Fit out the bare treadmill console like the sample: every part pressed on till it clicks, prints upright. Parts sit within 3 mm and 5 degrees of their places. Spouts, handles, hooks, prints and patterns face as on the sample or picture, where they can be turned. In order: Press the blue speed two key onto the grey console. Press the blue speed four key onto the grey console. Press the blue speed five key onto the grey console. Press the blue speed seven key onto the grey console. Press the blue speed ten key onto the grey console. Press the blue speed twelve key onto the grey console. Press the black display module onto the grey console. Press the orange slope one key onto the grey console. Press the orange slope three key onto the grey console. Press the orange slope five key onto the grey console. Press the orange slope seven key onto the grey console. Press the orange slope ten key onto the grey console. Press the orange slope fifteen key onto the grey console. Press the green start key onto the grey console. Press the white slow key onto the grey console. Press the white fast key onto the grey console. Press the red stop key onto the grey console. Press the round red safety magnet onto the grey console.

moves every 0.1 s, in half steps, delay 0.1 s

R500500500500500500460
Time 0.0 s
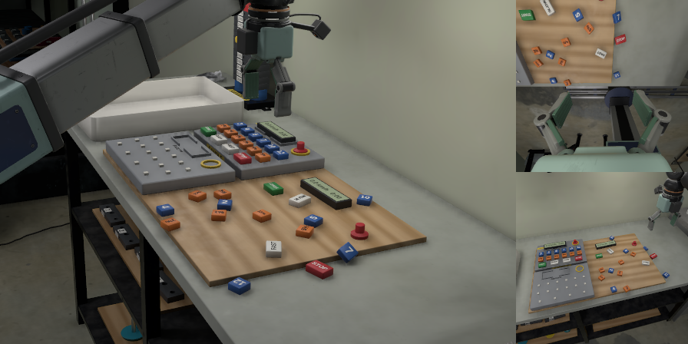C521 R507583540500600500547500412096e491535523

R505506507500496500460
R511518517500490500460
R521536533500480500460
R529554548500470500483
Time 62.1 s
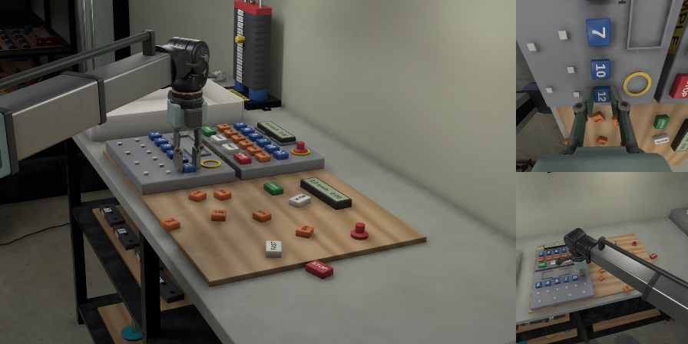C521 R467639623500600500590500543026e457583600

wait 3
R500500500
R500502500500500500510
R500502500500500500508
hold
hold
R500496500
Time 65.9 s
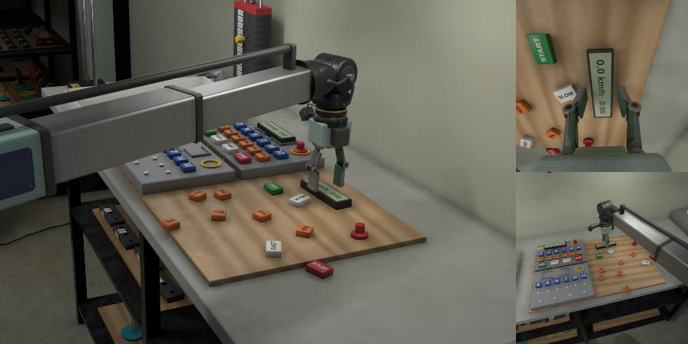C521 R540644608500600500588500548050e523587590

hold
hold
hold
R500502500500500500460
R500502500500500500460
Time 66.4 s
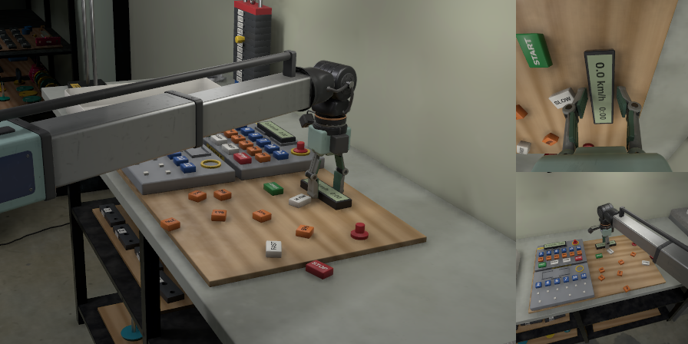C521 R540646608500600500588500548050e523589590

R500500500500500500460
R500500500
R500500500500500500462
hold
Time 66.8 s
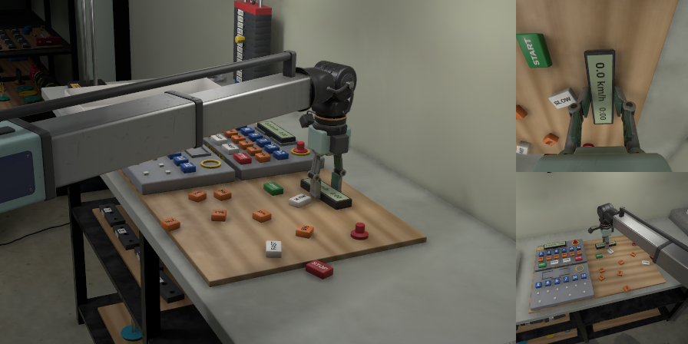C521 R540646608500600500588500548038e523589589

R500484500
R500456500
R489430508
R471416520
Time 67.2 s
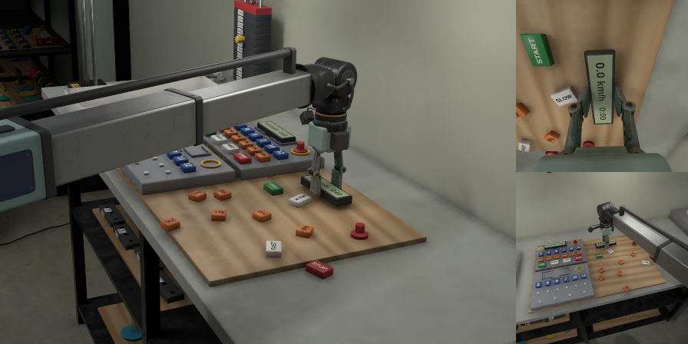C521 R539639608500600500588500548038e523585590

R443426541
R414450561
R392472576
R379488586500502500500
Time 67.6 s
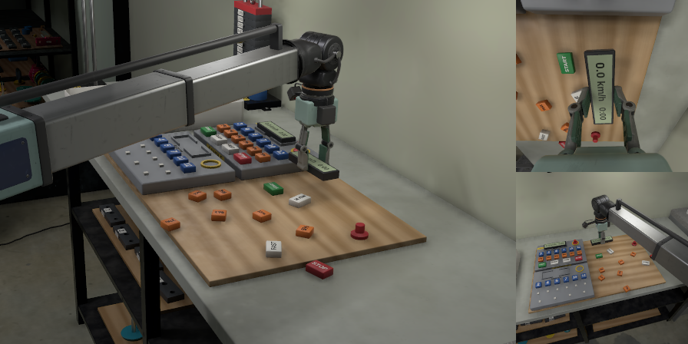C521 R526631617500600500588500548038e513576597

R376496589
R376498591500504500500
R376498591
R376500591
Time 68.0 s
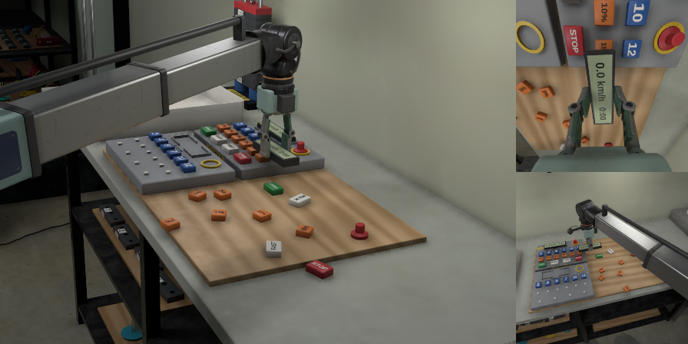C521 R506631631500600499588500547038e495576609

R376500589502504502500
R374500589
R374500589
R374500589500504500500
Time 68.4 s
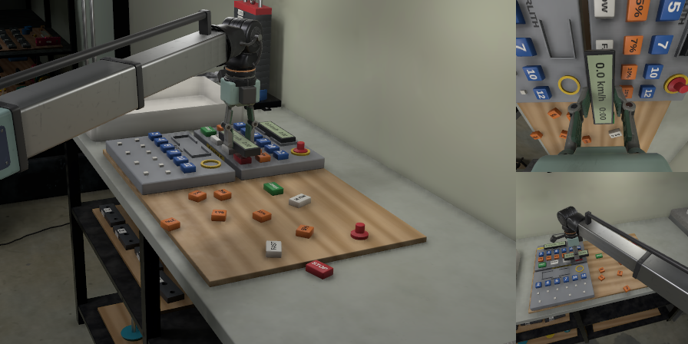C521 R489631643500600500589500545038e477576621

R381500586
R392500578
R410504564500502500500
R432510548
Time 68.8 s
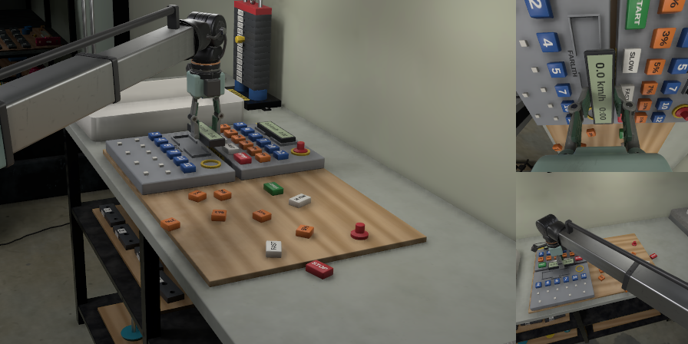C521 R471631656500600500590500544038e461576633

R456514531
hold
R491506507
hold
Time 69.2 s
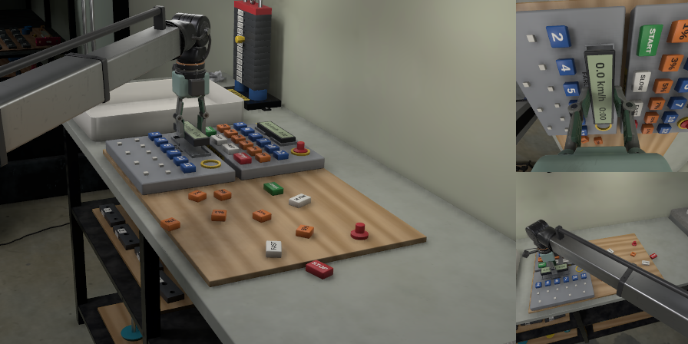C521 R466633660500600500590500543038e456577636

hold
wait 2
R500508500
R500516500
R500520500
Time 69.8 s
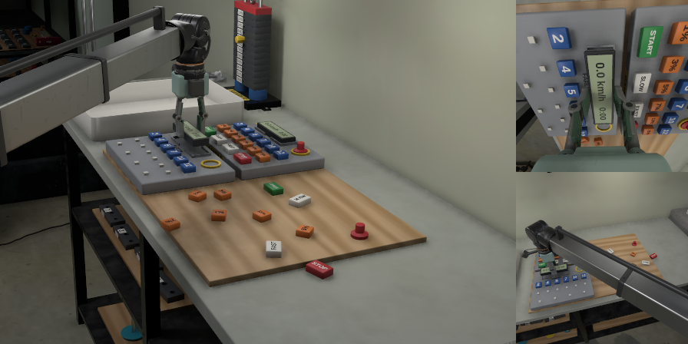C521 R466633660500600500590500544038e456578637

R500518500
hold
hold
hold
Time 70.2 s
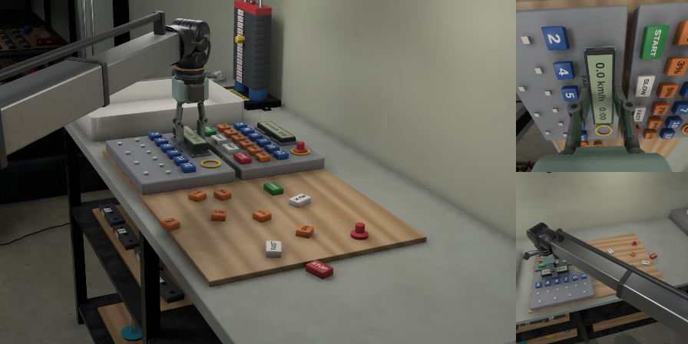C521 R466636660500600500590500544038e456580637

hold
R500502500
R498504500
R498510500
R498512500
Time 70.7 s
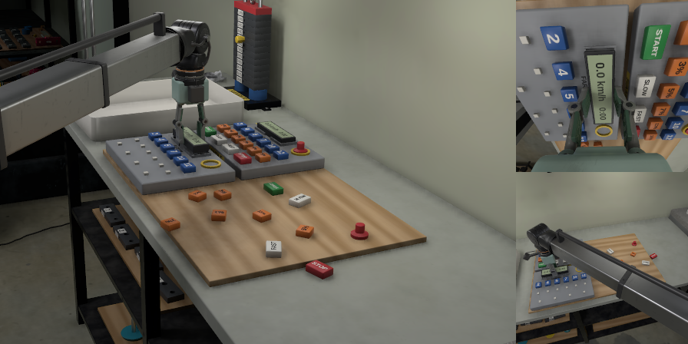C521 R465637660500600500590500544038e456581637

R500516500
R500518500
R500518500
hold
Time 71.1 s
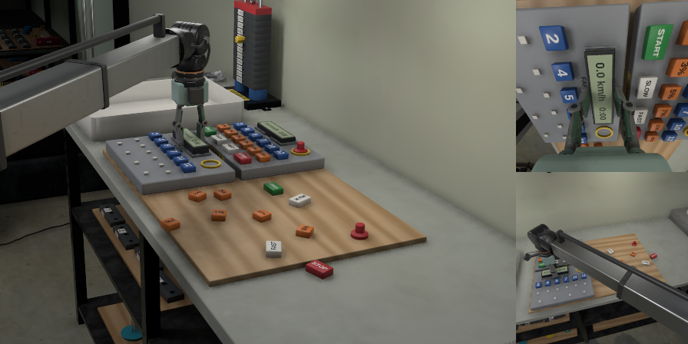C521 R466638660500600500590500543038e456582636

hold
R500506500
R500496500
R500492500
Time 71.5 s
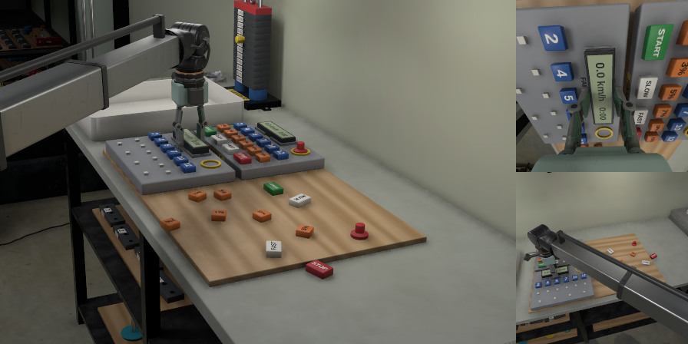C521 R466638660500600500590500543038e456582636

R500490500
R498492500
hold
R500496500
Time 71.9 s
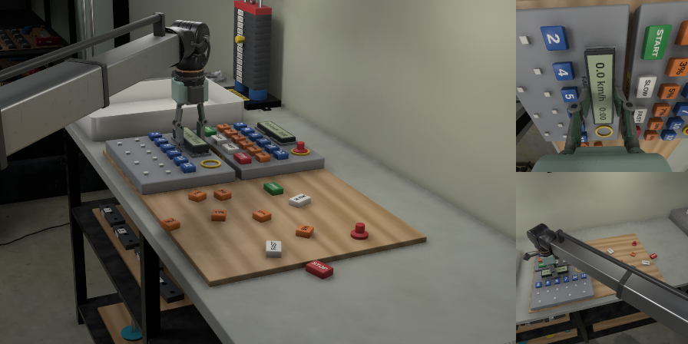C521 R465636660500600500590500544038e456581636

hold
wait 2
R500502500
R500504500
R500508500
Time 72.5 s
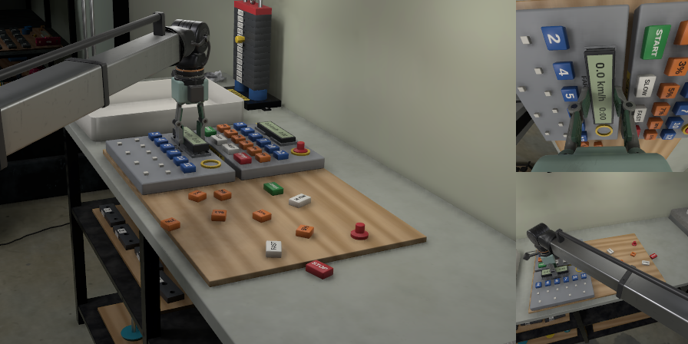C521 R465636660500600500590500544038e456581636

R500512500
R500516500
R500518500
hold
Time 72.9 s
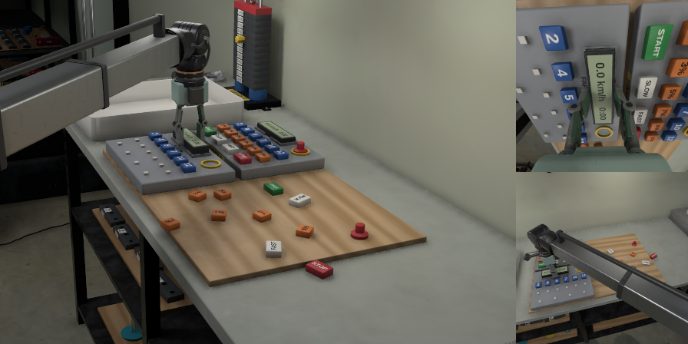C521 R465637660500600500590500544038e456582636

R500518500
hold
hold
R500506500
R500496500
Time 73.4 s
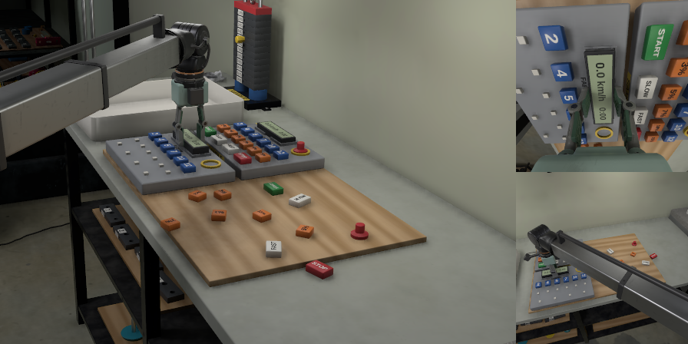C521 R466638660500600500590499543038e456582636

R500492500
R502490500
R502492500
hold
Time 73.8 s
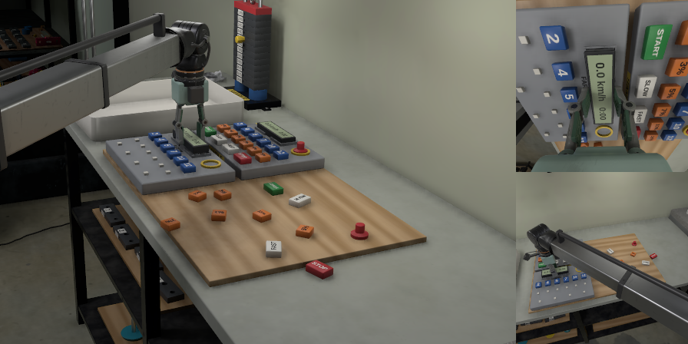C521 R466637660500600500590500544038e456581636

hold
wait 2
R498500502
R498504502
R498508502
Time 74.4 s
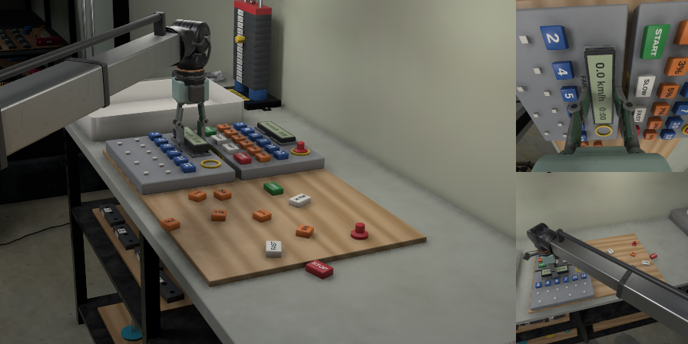C521 R466636660500600500590500544038e456581637

R500512500
R500516500
R500518500
R500518502
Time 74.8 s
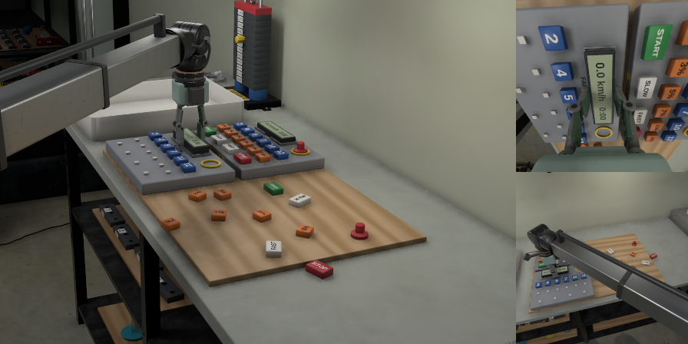C521 R466638660500600500590500544038e456582637

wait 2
R500506502
R500496502
R498492500
R498490498
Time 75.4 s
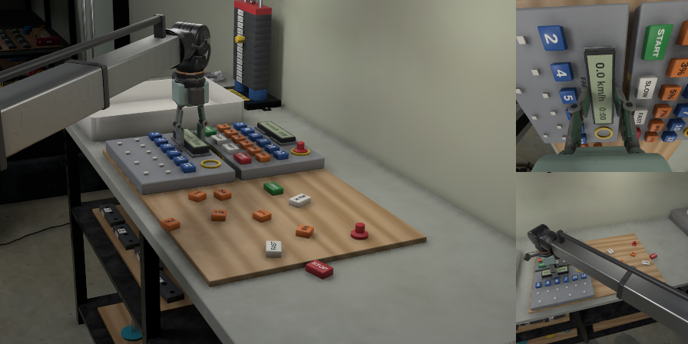C521 R466637660500600500590500544038e456581637

R496492499
R498494498
hold
hold
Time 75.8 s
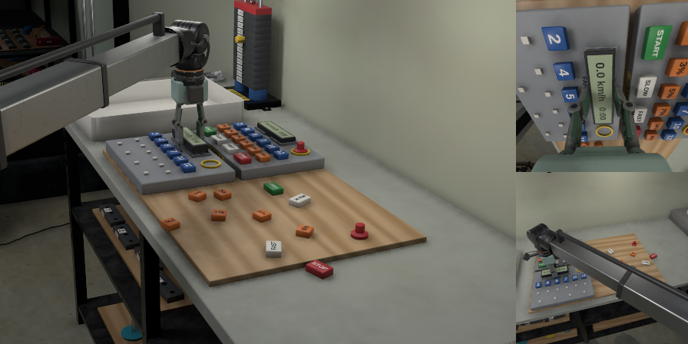C521 R465636660500600500590500544038e456580636

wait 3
R500502500
R500504500
R500510500
R500512500
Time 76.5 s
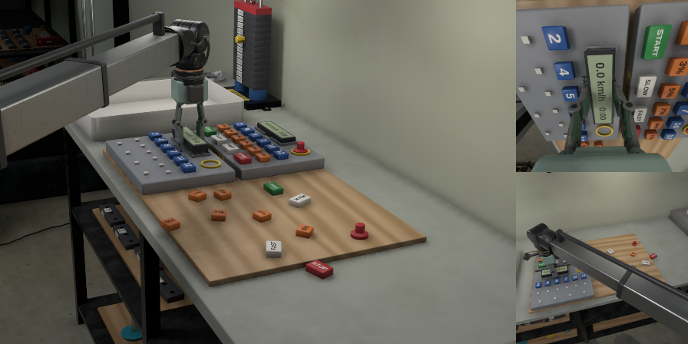C521 R465637660500600500590500544038e456581636

R500516500
R500518500
hold
R500518500
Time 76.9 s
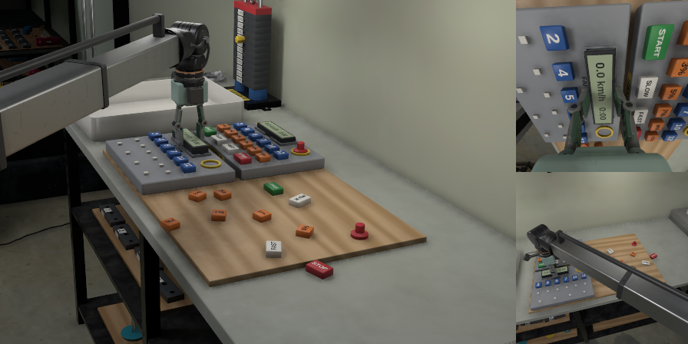C521 R465637660500600500590500544038e456582637

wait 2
R500508500
R500500500
R502494502
R504492501
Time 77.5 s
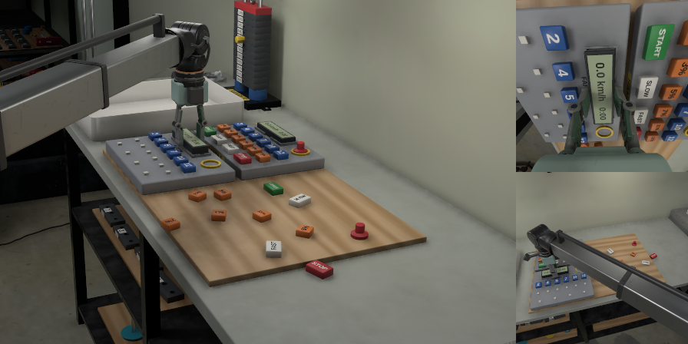C521 R465637660500600500590500544038e456581636

R504492501
hold
hold
hold
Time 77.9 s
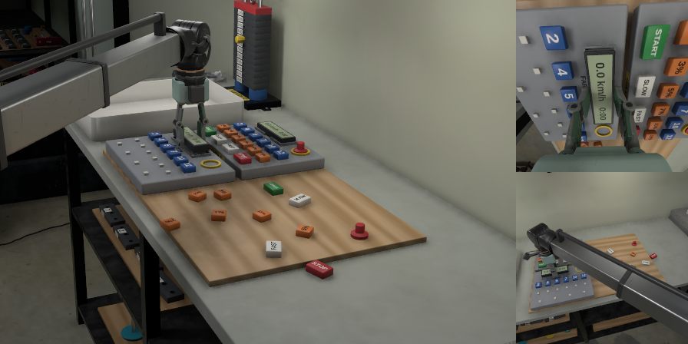C521 R466636660500600500590500544038e457581637

hold
R500500502
R500504502
R500508502
R500512500
R500516500
R500516500
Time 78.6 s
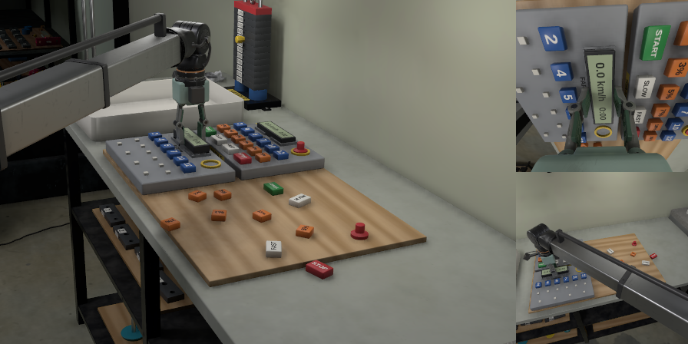C521 R466637660500600500590500544038e456581637

R500518500
hold
hold
R500508500
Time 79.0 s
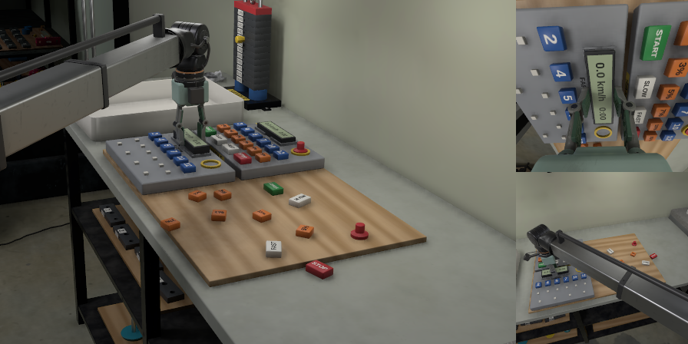C521 R466637660501600500590499544038e456582637

R500498500
R500494498
R498492498
hold
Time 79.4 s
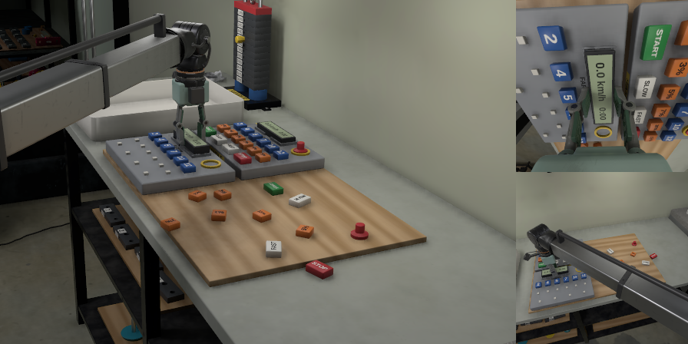C521 R466637660500600500590500544038e457581637

hold
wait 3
R500502498
R502504498
R502508498
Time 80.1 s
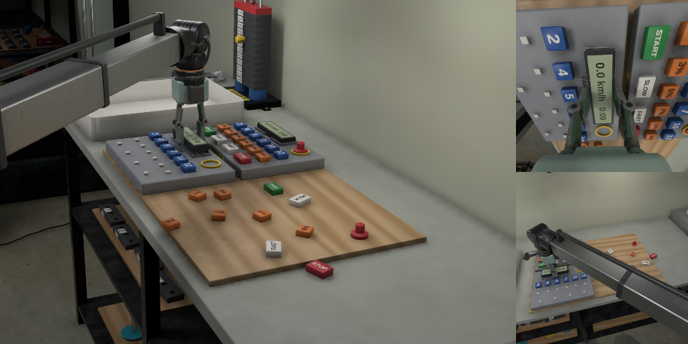C521 R466637660500600500590500544038e456581636

R502510500
R500514500
R500518498
hold
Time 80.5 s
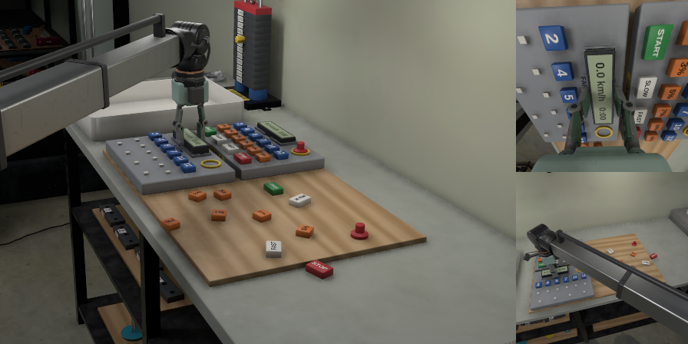C521 R466637660500600500590500544038e456582637

R500516498
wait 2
R502520498
R502524498
R502530498
R502534500
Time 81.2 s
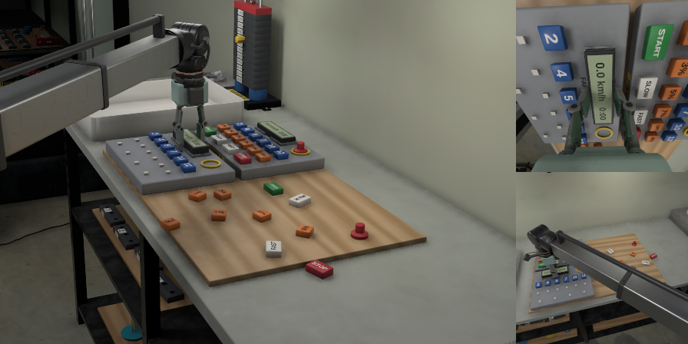C521 R466638660501600500590499544038e456582637

hold
hold
hold
hold
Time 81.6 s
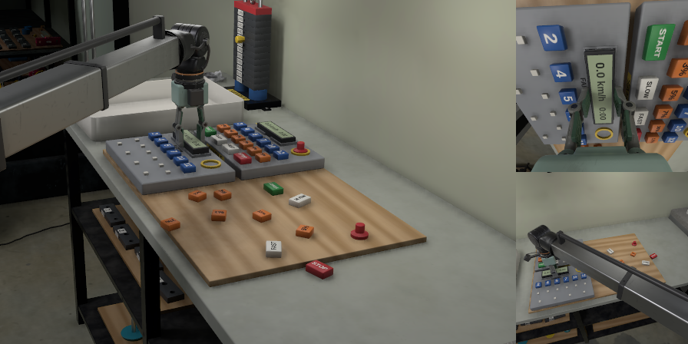C521 R466639660500600500590499544038e456583637

hold
R500510500
R500500500
R500498500
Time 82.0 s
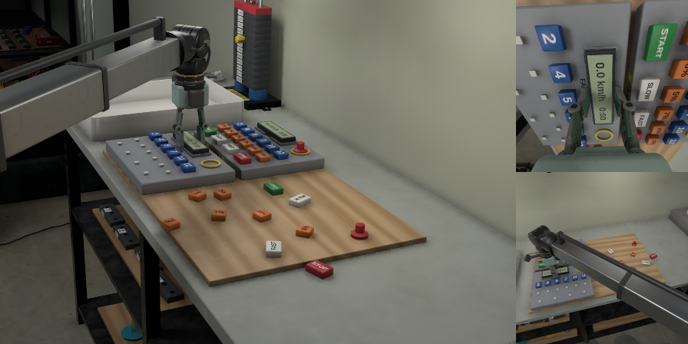C521 R466639660500600500590500544038e456583636

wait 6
R500500500
R500502500500502500510
R500502500500502500508
hold
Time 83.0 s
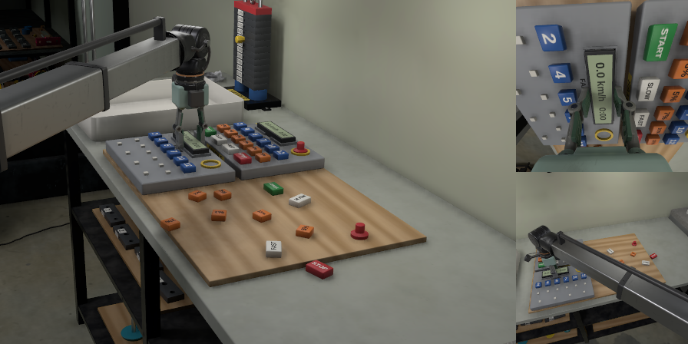C521 R466639660500600500590500544038e456583636

hold
R500496500
R500472500
R501448496
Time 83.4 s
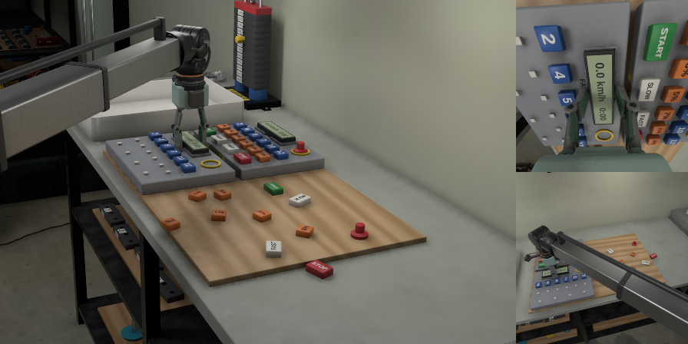C521 R466639660500600500590500543046e456582636

R505450477500504500500
R511466454500508500497
R520486418500514500500
R526496391500518500500
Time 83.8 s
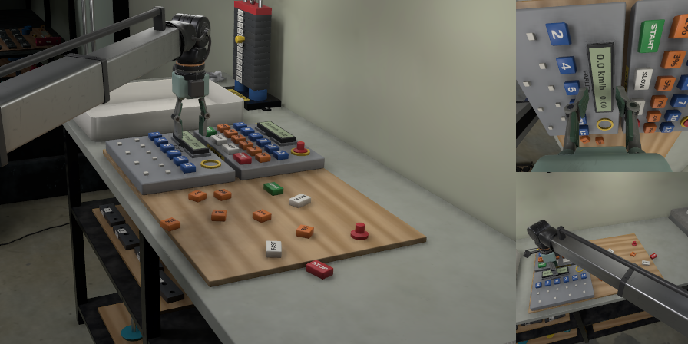C521 R467632654500600500592500540043e458577631

R529500370500522500500
R532500362500524500500
R532500360498524500500
R534500360498524500500
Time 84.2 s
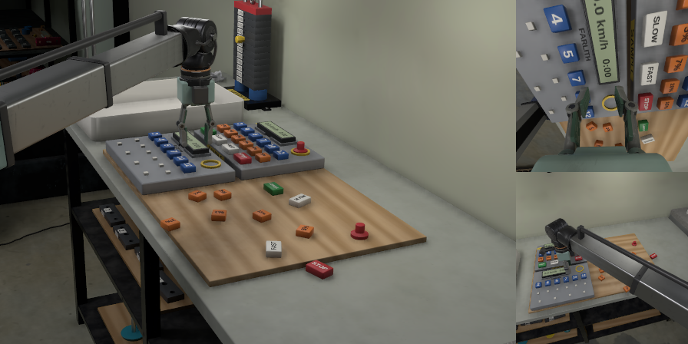C521 R472632636500600501595500530043e461577611

R534500360498524500500
R534502360500524500500
R532500360500524500500
R534500360500524500500
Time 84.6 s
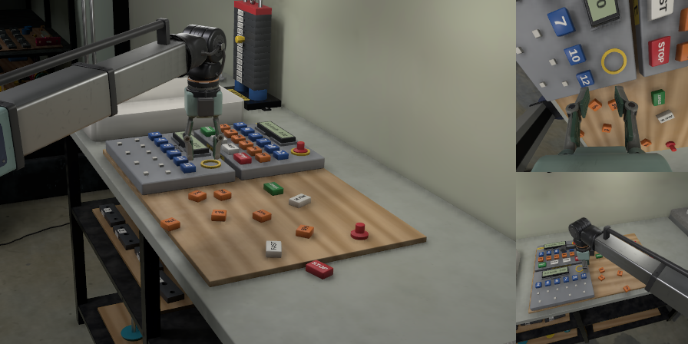C521 R477632614500600500599500517043e466577590

R534502362500524500500
R535506364500524500500
R530518372500522500500
R526530387498520500500
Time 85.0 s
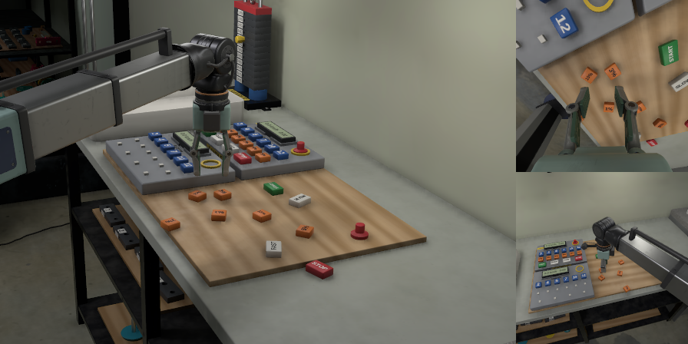C521 R483632592500600501600500504043e469578569

R519538412498516500500
R515538437498512500500
R509526464
R504514483500504500500
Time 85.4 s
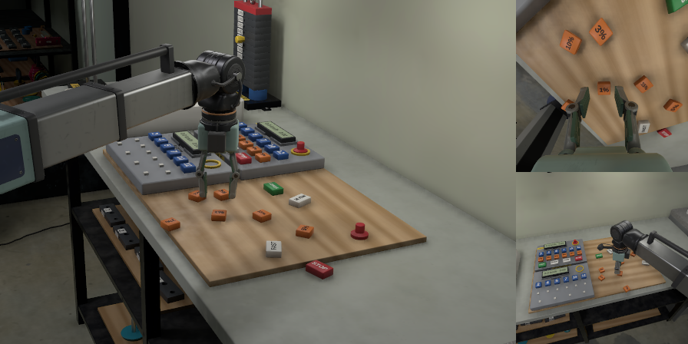C521 R486638579499600500600501495043e471583558

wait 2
R500500500
hold
R500502500
R500514500
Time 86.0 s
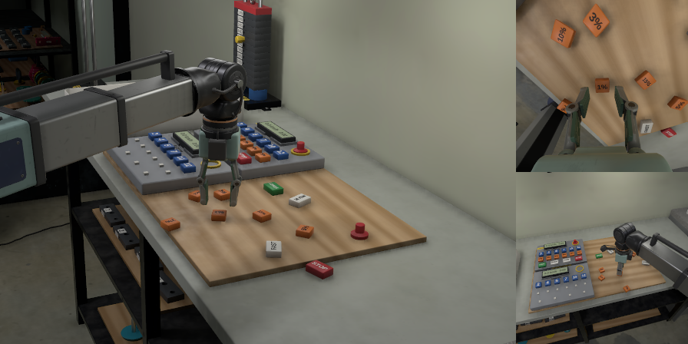C521 R487639577500600500600500494043e471583557

R502526500500498500500
R502536500
R500538500
R500528500
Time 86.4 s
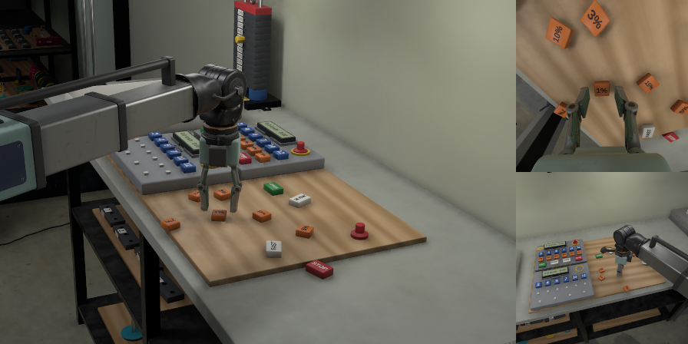C521 R487644577499600500600501495043e472587557

R500516500
hold
hold
R500502500500500500460
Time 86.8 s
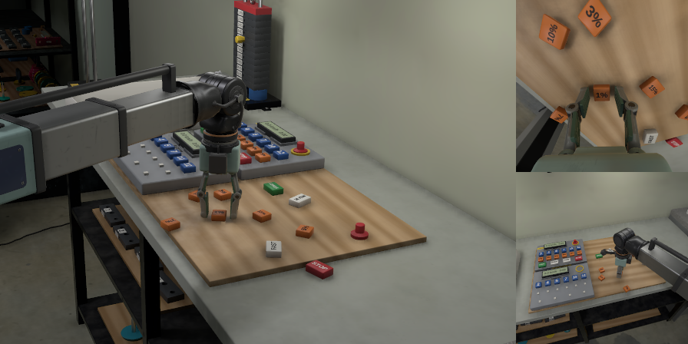C521 R487646577500600500600500495043e472589557

R500502500500500500460
R500500500500500500460
R500500500500500500465
hold
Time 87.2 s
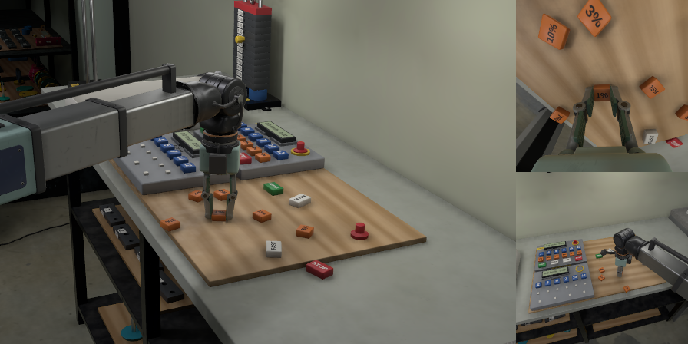C521 R487646577500600500600500495026e472589557

hold
R500496500
R500470500
R498442502
R488422518500506498500
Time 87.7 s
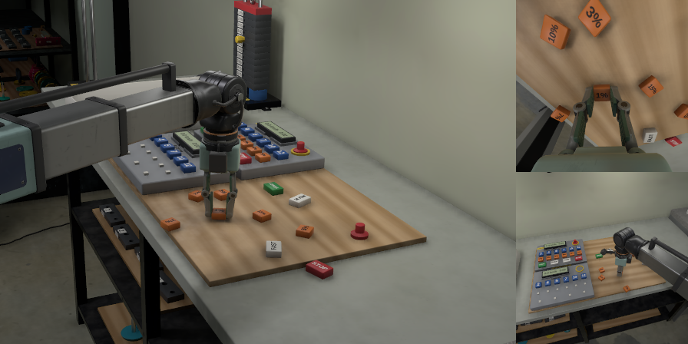C521 R487642577500600500600500495026e472586557

R476420540500512500500
R460440571500524500500
R445460595500532500500
R436482613500538500500
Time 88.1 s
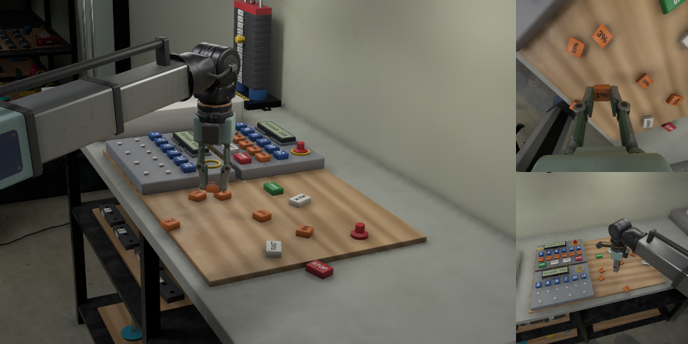C521 R482632586500600500599500485026e467577565

R433492619500540500500
R431498621500540500500
R431500621500540500500
R429500622500540502500
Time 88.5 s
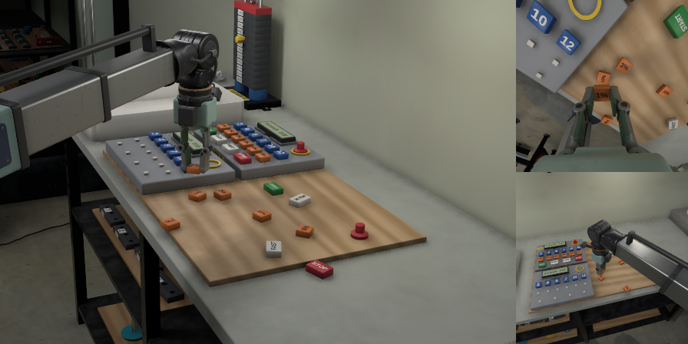C521 R471631605500600500593500464026e458576583

R429500622500540502500
R431500621500540502500
R431500621500540500500
R431500621502540500500
